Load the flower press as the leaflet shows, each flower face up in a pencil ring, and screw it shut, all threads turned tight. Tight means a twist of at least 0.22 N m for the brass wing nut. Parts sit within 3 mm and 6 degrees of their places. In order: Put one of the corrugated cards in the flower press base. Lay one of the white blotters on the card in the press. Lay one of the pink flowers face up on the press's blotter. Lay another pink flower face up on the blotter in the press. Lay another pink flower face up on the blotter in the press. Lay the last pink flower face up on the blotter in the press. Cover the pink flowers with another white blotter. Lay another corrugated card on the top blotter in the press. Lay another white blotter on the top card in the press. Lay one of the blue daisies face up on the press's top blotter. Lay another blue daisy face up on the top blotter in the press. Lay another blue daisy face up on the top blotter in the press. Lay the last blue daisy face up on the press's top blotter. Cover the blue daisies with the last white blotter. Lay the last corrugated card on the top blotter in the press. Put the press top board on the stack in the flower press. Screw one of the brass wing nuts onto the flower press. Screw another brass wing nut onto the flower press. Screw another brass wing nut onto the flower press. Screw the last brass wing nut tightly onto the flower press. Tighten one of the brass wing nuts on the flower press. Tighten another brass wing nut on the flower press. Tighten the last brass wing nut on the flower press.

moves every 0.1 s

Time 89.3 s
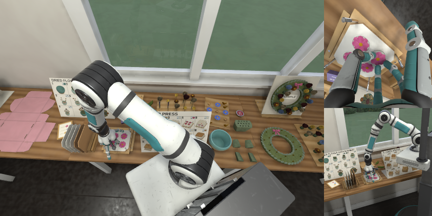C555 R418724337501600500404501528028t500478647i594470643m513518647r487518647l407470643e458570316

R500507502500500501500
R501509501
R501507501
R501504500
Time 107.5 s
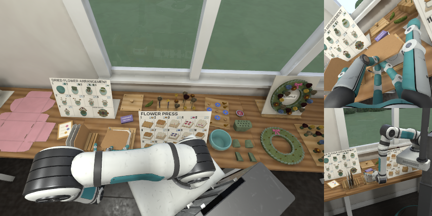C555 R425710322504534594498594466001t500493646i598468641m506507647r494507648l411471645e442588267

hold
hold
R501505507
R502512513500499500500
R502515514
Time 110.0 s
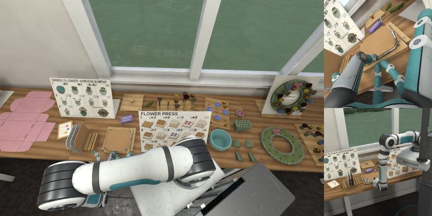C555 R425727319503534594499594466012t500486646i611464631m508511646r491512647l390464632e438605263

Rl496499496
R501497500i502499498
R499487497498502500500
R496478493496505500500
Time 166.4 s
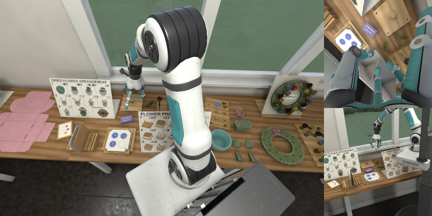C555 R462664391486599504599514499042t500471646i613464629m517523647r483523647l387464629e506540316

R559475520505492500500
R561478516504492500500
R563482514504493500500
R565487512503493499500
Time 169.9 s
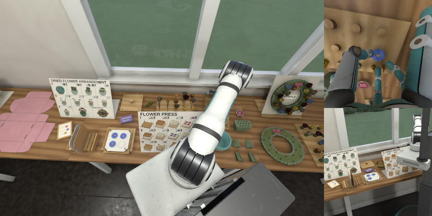C555 R610725420500600500585500553042t500471646i613464629m517523647r483523647l387464629e568597353

hold
hold
hold
R499504499
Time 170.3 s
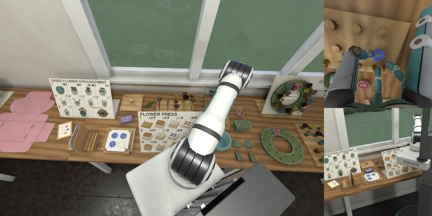C555 R610725419500600500585500553042t500471646i613464629m517523647r483523647l387464629e568597353

R499509499
R499511499
R500509499
R500505499
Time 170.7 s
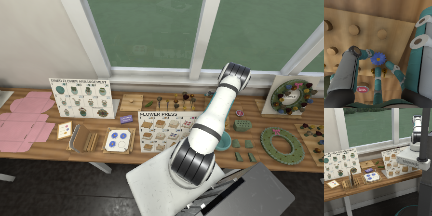C555 R610730419500600500585500553042t500471646i613464629m517523647r483523647l387464629e568600354

hold
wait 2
R499500499t500503500m498497500r502497500
R499501499t500507500m496495500r504494500
Rt500510500m494492500r506492500
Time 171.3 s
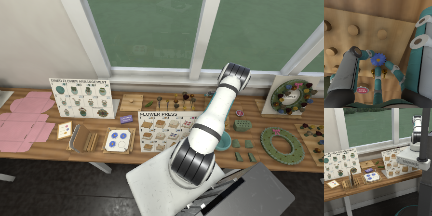C555 R610730419500600500585500553036t500474646i613464629m516521647r485521647l387464629e568601354

R500499499t500505500m497496500r503496500
Rt500499499r500500499
Rt500502498i499500500m498498498r502498498l501500500
Rt500505497i496501503m497496497r504496497l504501503
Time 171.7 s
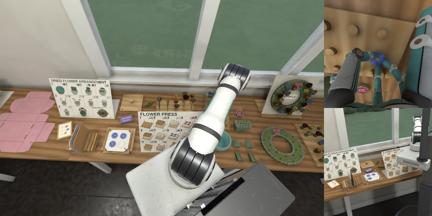C555 R610730420500600500585500553029t500477646i613464630m513517647r486518647l387464629e568601354

R499497498t500505498i494502505m498497498r503496498l506502505
R497486495499500502500i494502505l506502505
R493472492499500505500i494502505m497497498l506502505
R485458486500499512500t500505498i494502505l506502505
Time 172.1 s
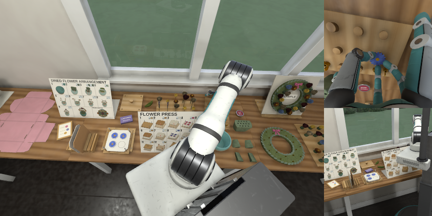C555 R609727418498600499585502553028t500478646i606466635m513517646r487518646l394466635e568596352

R476450481501499518500t500506498i494502504l506502504
R470446482504499519500i494502504l506502504
R465445487506499518500i495502503l505502503
R461446492507499515500i494502503l506502503
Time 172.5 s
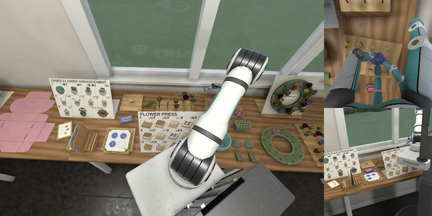C555 R595703412472596504581521555028t500478646i599468640m513518646r486518646l401468640e567578344

R459448495507500513500
R455450497507500510500
R452452498507500506500
R449456497506500503500
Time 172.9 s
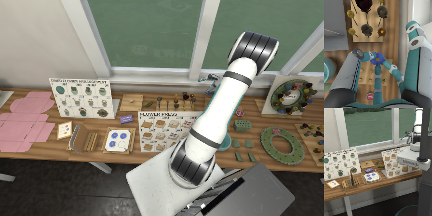C555 R579684411460591513578526557028t500478646i594470642m513518646r486518646l406470642e558560335

R446460495505501501500
R443465492504501499500
R441469490503501497500
R440472486502500495500
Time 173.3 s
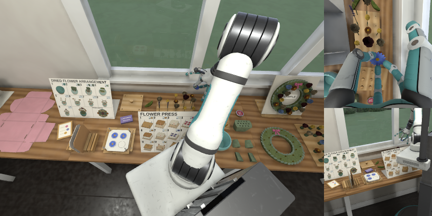C555 R552666409462590521579520558028t500478646i594470642m513518646r486518646l406470642e542545324

R440475483502499494500
R440478479502499494500
R440480477502499494500
R441482473503497494500
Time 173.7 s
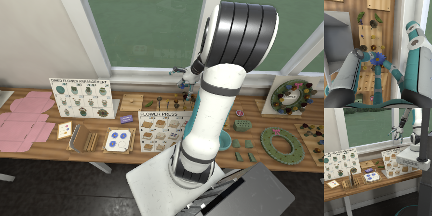C555 R526656401471593524580510559028t500478646i594470642m513518646r486518646l406470642e528536307

R443485471503496495500
R444488468503495496500
R445490466503494496500
R446493463502493497500
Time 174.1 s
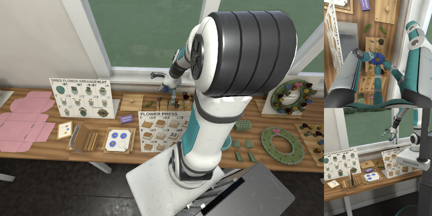C555 R502651388477593527576500565028t500478646i594470642m513518646r486518646l406470642e522532289

R447497461501492497500
R449501459500491497500
R451506459498491497500
R453512458496490497500
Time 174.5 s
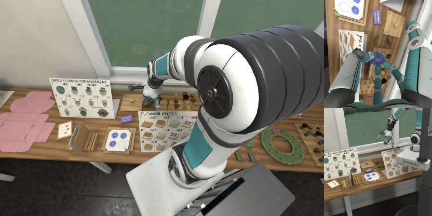C555 R479651370479595525568496573028t500478646i594470642m513518646r486518646l406470642e524532279

R454518459495490496500
R456526461494490494500
R458534465492491493500
R460541470492494493500
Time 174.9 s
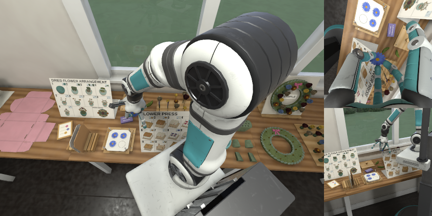C555 R460662353485598515556496582028t500478646i594470642m513518646r486518646l406470642e518532288

R463547474492496493500
R466552478493498494500
R470555481494501494500
R474558485495503495500
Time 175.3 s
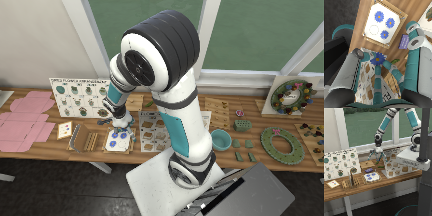C555 R445684342496600505554498584028t500478646i594470642m513518646r486518646l406470642e495539303

R476560487496505497500
R479560489497507498500
R482558491498509499500
R486550494499508500500
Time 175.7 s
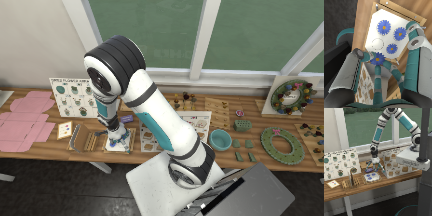C555 R435710337501600501562499579028t500478646i594470642m513518646r486518646l406470642e472555313

R490539496499507501500
R496522498
R501507499500502501500
hold
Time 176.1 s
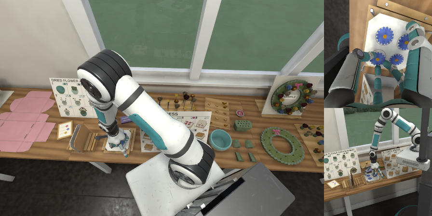C555 R432721336501600500567500574028t500478646i594470642m513518646r486518646l406470642e465563316

R501499500
hold
hold
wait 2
R502499500
